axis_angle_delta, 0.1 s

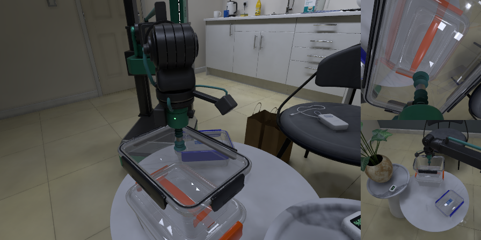R 958 363 256, 0 0 -100, 100 -2 0, 40. Camera 1295 444 491, -87 -20 -44, -19 98 -6

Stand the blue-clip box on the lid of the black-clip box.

position: -3.6 0.2 2.2; rotation: -0.52 0.85 0.09 0.1
